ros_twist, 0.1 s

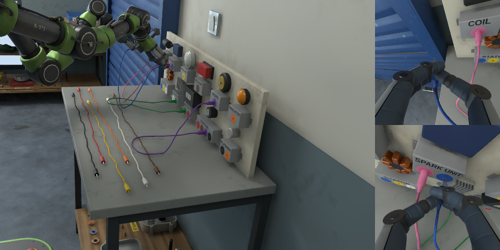R 710 303 174, 66 -8 -75, 29 -89 34, 0, tips 0 -3 141, 12 -3 143, -12 14 147. L 636 496 204, 74 36 -57, 13 -91 -40, 0, tips 0 3 141, 12 2 145, -12 -14 148. Base. Camera 229 -1190 580, 35 85 -39, 93 -34 9

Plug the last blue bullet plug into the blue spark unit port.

right_twist: {linear: {x: 0.009, y: -0.002, z: 0.002}, angular: {x: 0.00, y: 0.00, z: 0.00}}
right_gripper: {position: 0.000}
right_thumb: {thumb_x: 0.000, thumb_y: 0.000, thumb_z: 0.000}
right_index: {index_x: 0.000, index_y: 0.000, index_z: 0.000}
right_middle: {middle_x: 0.000, middle_y: 0.000, middle_z: 0.000}
left_twist: {linear: {x: 0.000, y: 0.000, z: 0.000}, angular: {x: 0.00, y: 0.00, z: 0.00}}
left_gripper: {position: 0.000}
left_thumb: {thumb_x: 0.000, thumb_y: 0.000, thumb_z: 0.000}
left_index: {index_x: 0.000, index_y: 0.000, index_z: 0.000}
left_middle: {middle_x: 0.000, middle_y: 0.000, middle_z: 0.000}
cmd_vel: {linear: {x: 0.000, y: 0.000}, angular: {z: 0.00}}
